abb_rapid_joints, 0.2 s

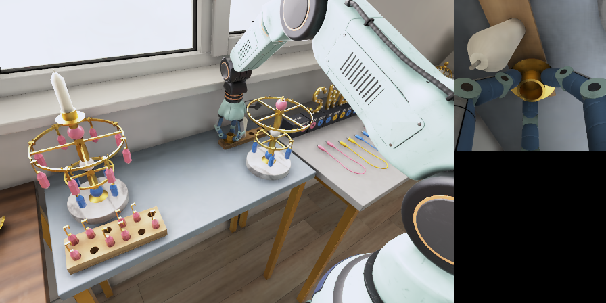R joints 8 52 73 -2 43 -137, 603 -98 45, 6 -6 -100, -66 75 -8, 25, tips 0 -19 147, 19 11 147, -19 11 147. Torso joints 270. Base. Camera -16 363 574, 63 -46 -62, -54 -84 7
MoveAbsJ [7.7,52.5,72.9,-2.4,42.9,-137.3], vmax, fine, tool0;
g_MoveTo 25.5;
Set_thumb [0.0,-19.1,147.2];
Set_index [18.6,10.9,147.0];
Set_middle [-18.6,10.9,147.4];
Set_torso [270.0];
Set_base [0.0,0.0,0.0];

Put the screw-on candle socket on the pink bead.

g_MoveTo 9.7;
Set_thumb [0.0,-14.2,144.2];
Set_index [12.6,6.9,144.0];
Set_middle [-11.6,6.9,143.4];
